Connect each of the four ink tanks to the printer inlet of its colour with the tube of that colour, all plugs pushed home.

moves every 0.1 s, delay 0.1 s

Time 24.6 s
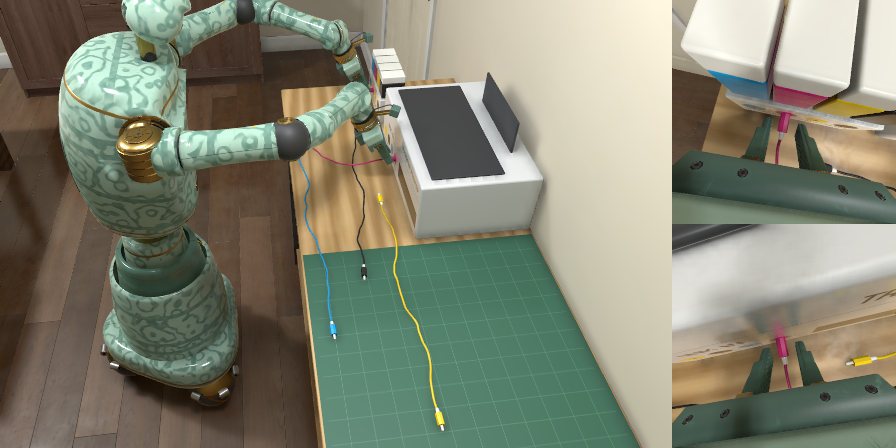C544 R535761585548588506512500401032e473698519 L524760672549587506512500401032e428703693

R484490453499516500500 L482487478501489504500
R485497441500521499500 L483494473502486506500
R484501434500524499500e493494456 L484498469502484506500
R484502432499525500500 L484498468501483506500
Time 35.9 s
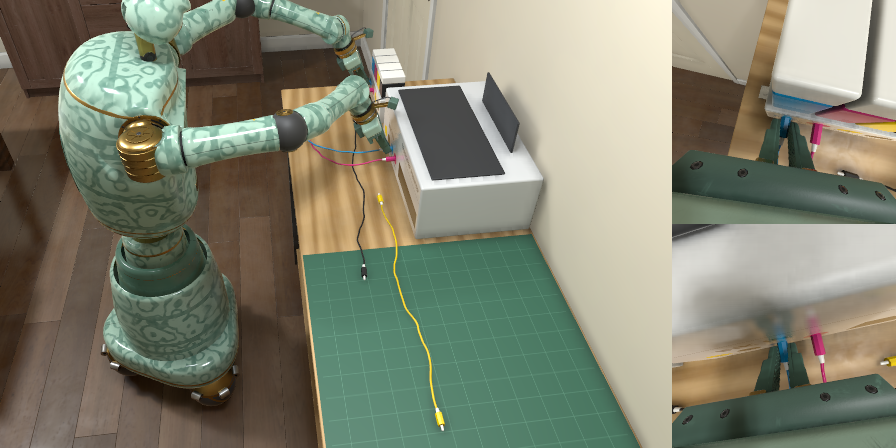C544 R536764597548587506513500401012e472703533 L525764684548588506512500401012e428699692

hold
hold
R498497499 L498497500
R492487497500501500500 L493487499500499500500
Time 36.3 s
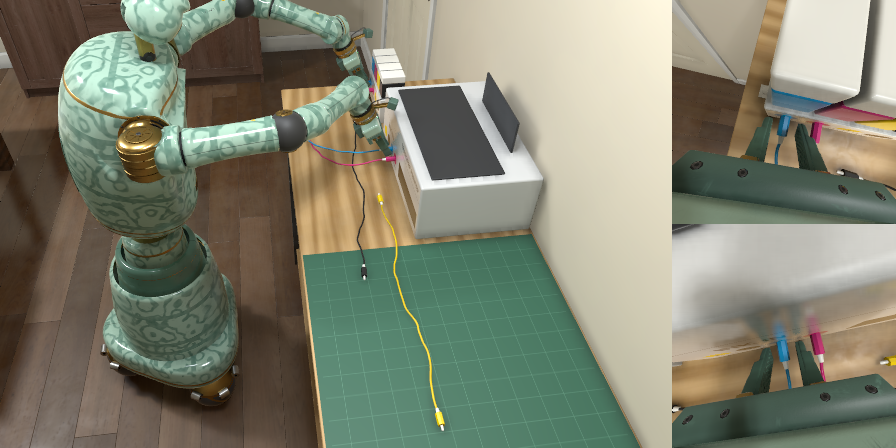C544 R536764597548587506513500401032e471703533 L525763684548588506512500401032e428699692

R486476492500503500495 L487476497500497500500
R484475479501509500500e503481476 L485476495500492501497
R486482464501516500500e503484470 L488483492500486502500
R489492450500522501500e502487467 L494492488500481503500
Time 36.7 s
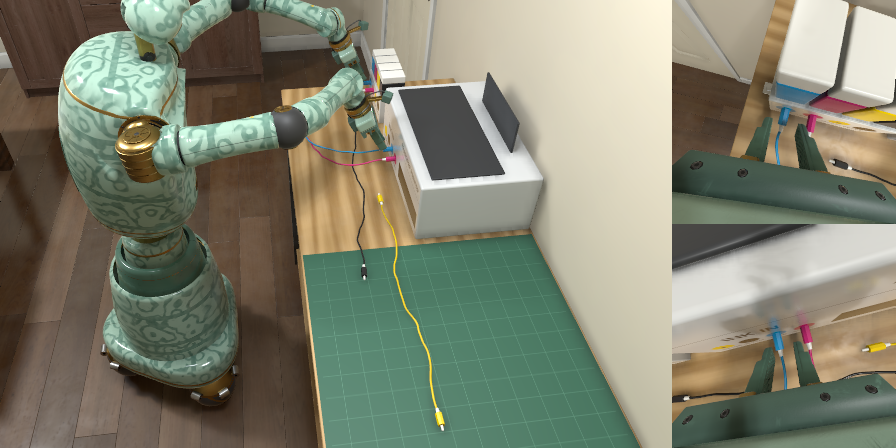C544 R531757593549587504507500400027e472697526 L520756683547588509518500402032e425694694

R491499440500527501500 L496497486499477503500
R491503435500529500500 L496499485499476502500
R491504434500529500500 L497500484500476501500e518486478
R491506434500530500500 L497502482500477501500
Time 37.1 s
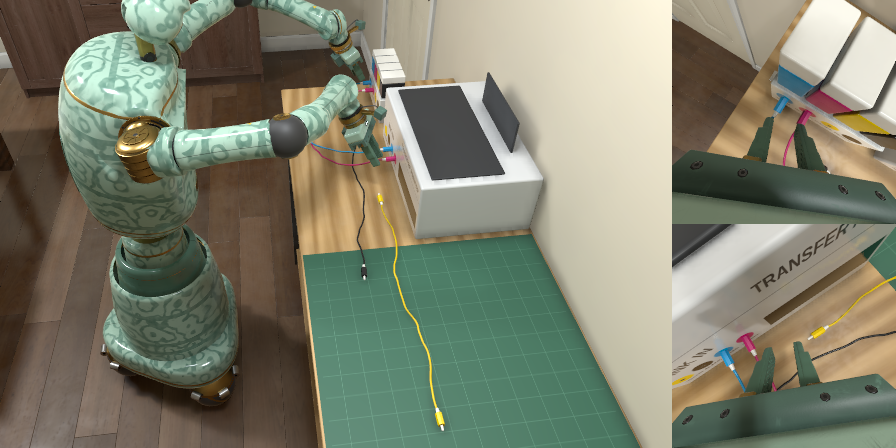C544 R527755569547587487472501404027e473692511 L518754677539590521548500412029e429689689

R492507434500530500500 L497503481500478501500e516497480
R492507435499530501500 L497504480500479500500e517504481
R492508435499530501500 L498506479500479499500e517502478
R492508435499530500500 L498507478501479499500
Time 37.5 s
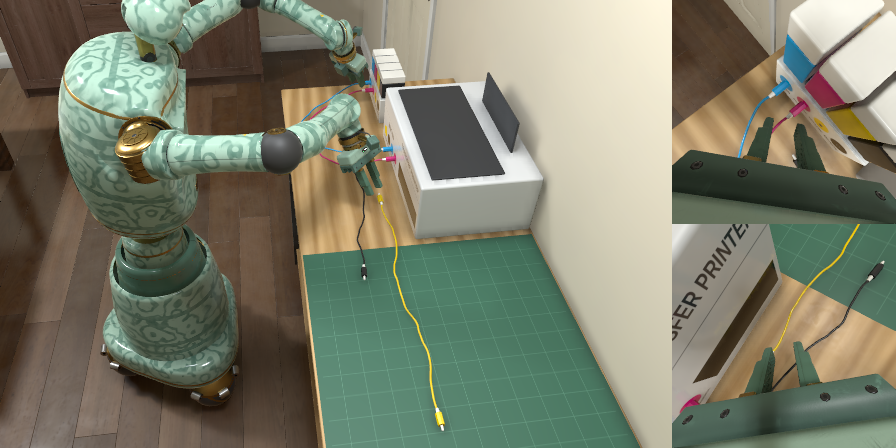C544 R524758541537587469434502425027e470691497 L517756670529590533574501432029e437687680

R491509435499530500500 L497507477501480499500e518503474
R491507437499530501500 L497508477502480498500e516507475
R490506439499529501500 L497509477502480498500e516508473
R490504443499527500500 L496509477502482498500
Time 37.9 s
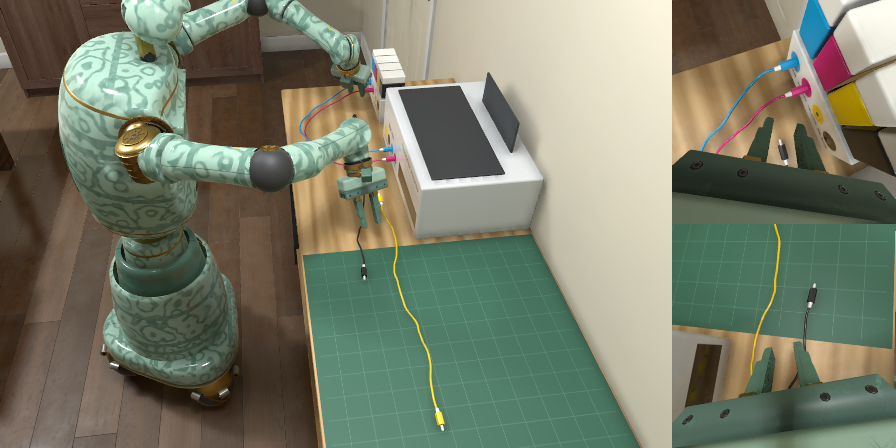C544 R521762514520587456408501460027e467692484 L516759660519589542591501458029e444688669

R490504449499525500500 L496508479503484498500
R493501463499519501500 L497506485502488499500
R496500478499511501500 L498504491501492500500
R498499491499505500500 L499502496
